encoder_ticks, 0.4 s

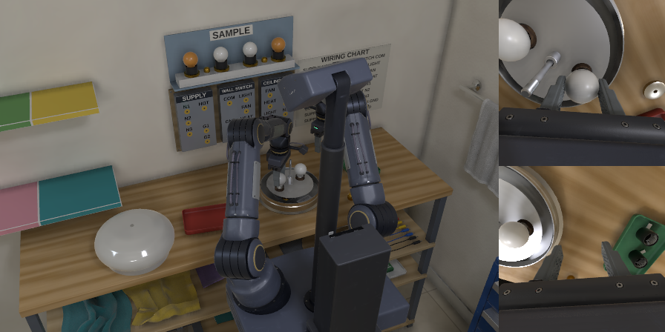R joints -15 44 -38 67 6 70 136, 576 -306 1002, 0 0 -100, 49 -87 0, 56. L joints -38 58 -4 69 -14 65 90, 500 -95 955, 0 0 -100, -74 68 0, 46. Torso joints 533. Base. Camera -819 460 2042, 77 -26 -58, -34 -94 -3
1882,2551,1619,2813,2120,2846,3590,56,1619,2712,2000,2833,1886,2787,3070,46,533,0,0,2048

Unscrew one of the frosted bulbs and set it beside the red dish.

1882,2552,1619,2813,2120,2845,3590,56,1541,2726,1856,2830,2021,2781,3601,56,533,0,0,2048
